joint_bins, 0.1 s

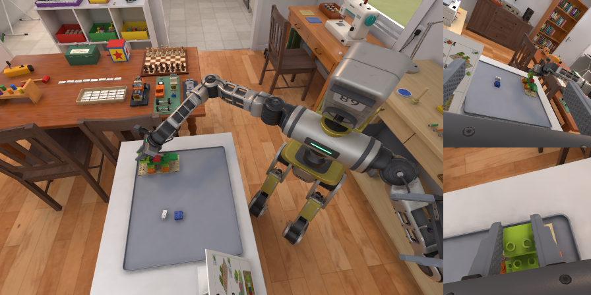R joints 86 89 -97 91 -131 53 65, 462 -631 100, 50 -50 -71, -70 -71 0, 31. L joints 37 48 27 131 -68 78 20, 329 213 431, 49 -87 -7, -81 -49 32, 110. Torso joints 354. Base. Camera 676 -11 869, -49 -36 -79, -61 79 2

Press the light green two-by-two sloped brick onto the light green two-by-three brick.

128 128 128 128 128 127 129 1 128 128 128 128 128 128 128 255 128 128 128 128
